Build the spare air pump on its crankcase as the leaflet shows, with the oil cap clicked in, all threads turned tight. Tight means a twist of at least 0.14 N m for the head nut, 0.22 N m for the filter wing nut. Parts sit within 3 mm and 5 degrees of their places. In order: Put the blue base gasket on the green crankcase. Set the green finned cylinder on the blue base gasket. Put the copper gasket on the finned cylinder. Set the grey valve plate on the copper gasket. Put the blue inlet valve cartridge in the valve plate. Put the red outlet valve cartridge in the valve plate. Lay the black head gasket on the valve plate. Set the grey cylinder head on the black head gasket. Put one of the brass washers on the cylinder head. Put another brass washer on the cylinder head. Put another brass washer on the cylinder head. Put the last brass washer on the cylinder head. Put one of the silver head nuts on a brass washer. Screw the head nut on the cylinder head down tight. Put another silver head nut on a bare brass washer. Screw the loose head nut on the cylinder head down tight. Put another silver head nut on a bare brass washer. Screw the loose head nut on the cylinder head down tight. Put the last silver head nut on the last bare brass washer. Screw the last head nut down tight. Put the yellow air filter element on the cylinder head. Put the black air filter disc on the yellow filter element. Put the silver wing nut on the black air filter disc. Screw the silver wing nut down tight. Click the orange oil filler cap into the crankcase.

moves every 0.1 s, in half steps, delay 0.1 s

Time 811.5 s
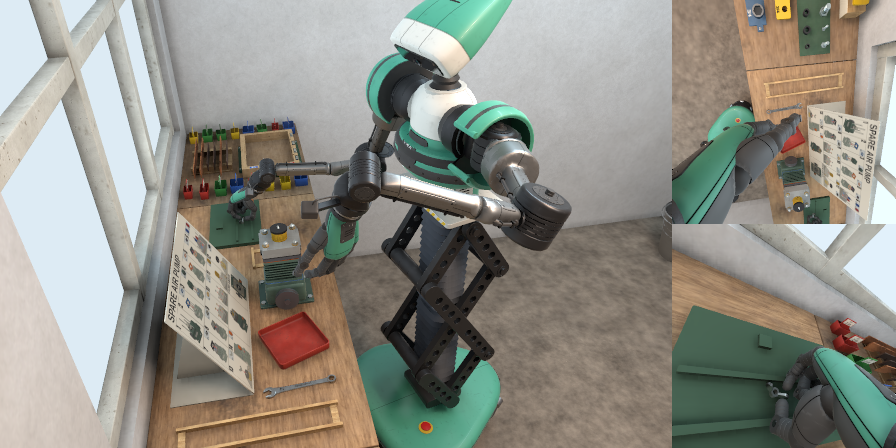C534 R413761644500600499405500530004t518533607i518561608m506543574r490540566l478539559e521712649 L480652462437541565476409534010t569412587i529391620m505384627r482390621l459407604e583639455

Rt500504500i501495500
Ri501495500
Ri501495500
Rt500502500
Rt500499499i500499499
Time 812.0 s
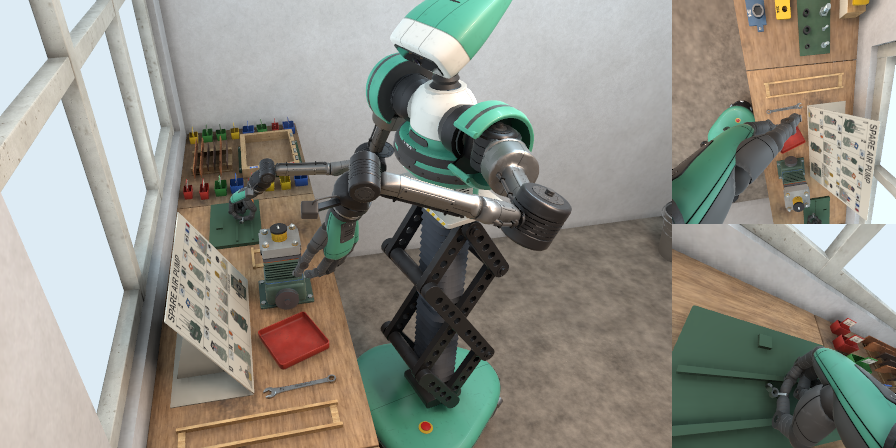C534 R413761644500600499405500530000t517537607i519554608m506543574r490540566l478539559e521712649 L480652462437541565476409534010t569412587i529391620m505384627r482390621l459407604e583639455

Rt501503497i501496497m500500498r500501498l501500499
Rt501507495i501493495m500500497r500500497l501500497
Rt501508495i501492495m500500497
Rt501508496i501492496m500500497r500500497
R500496500m500500497r500500497l501500498
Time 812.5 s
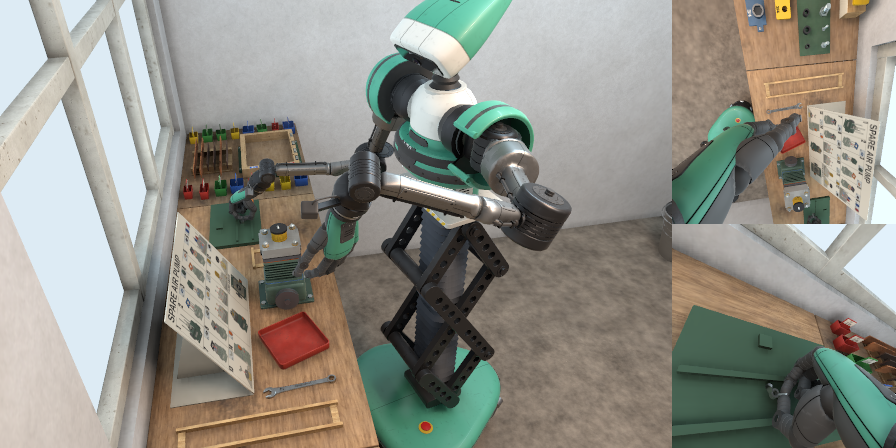C534 R413761644500600499405501530000t518538605i519552607m506543571r490540563l479540557e521712649 L480652462437541565476409534010t569412587i529391620m505384627r482390621l459407604e583639455

R500490500m500500497l501500498
R500482500m500500497r500500497l500500498
R501472502m500500497l500500498
R501464502
R500470500m500500497r500501497l500501498
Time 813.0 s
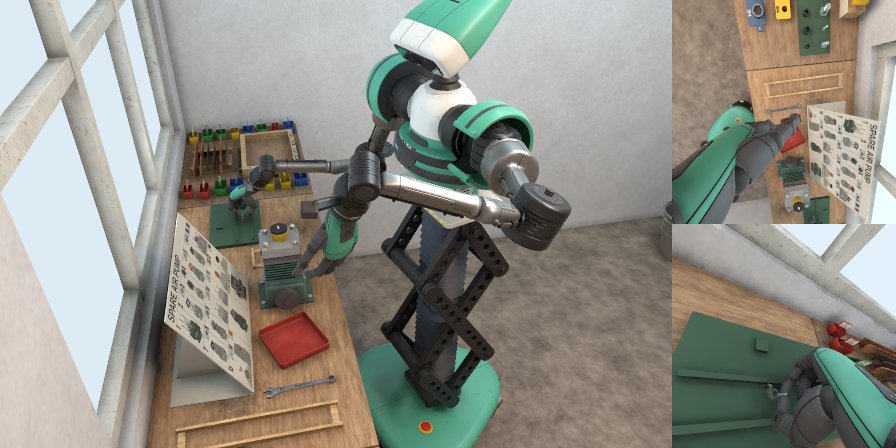C534 R413756644500600499405500530000t518538606i519552608m507543566r490540559l479540554e521712650 L480652462437541565476409534010t569412587i529391620m505384627r482390621l459407604e583639455

R500484500
hold
Rm500501498r500501499l500501499
hold
R501486494500498500500
R504458488500496500500i502492495m500501500r499501499l500501499
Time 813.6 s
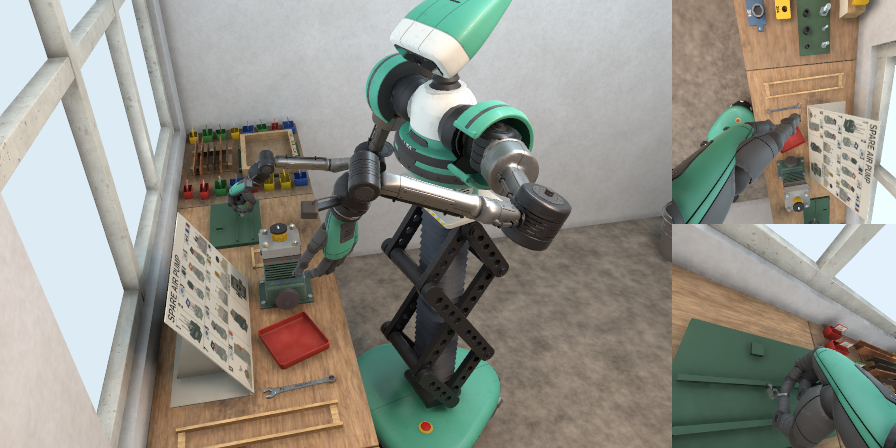C534 R413754644500600499405501530000t518538606i519552608m507544563r490541557l478541552e520712650 L480652462437541565476409534010t569412587i529391620m505384627r482390621l459407604e583639455

R507428483501492502500
R511406478501490502500
R512396472500490500500
R511390470499488498500
R513390469499488498500
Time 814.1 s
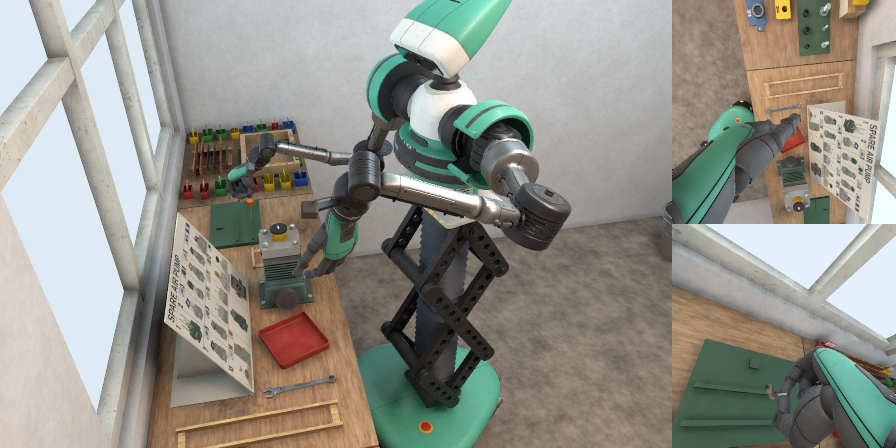C534 R415734639499600500403499523000t518538606i519552608m507545563r490542556l478542551e519711652 L480652462437541565476409534010t569412587i529391620m505384627r482390621l459407604e583639455

R514392468498486501500e462484509
R520402455498482501500e466484507
R528420435498474501500
R534444420498468501500
R539474409498462501500
